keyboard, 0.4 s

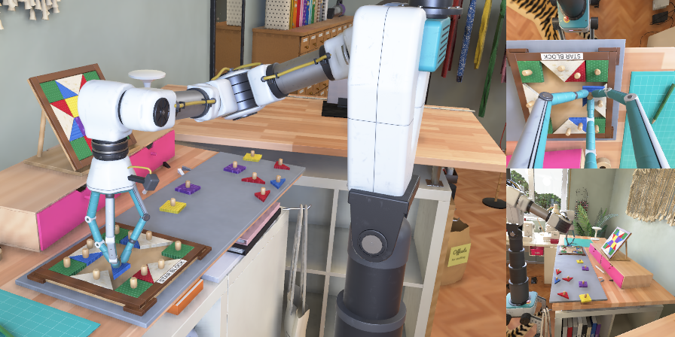R -229 512 848, 0 100 0, -81 0 -58, 7, tips 0 -11 199, 8 4 199, -8 5 198. Base. Camera 572, 1 36 93, 100 -4 0

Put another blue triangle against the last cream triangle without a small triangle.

> a1 f3 x3 index 2 1 0 middle -1 1 1
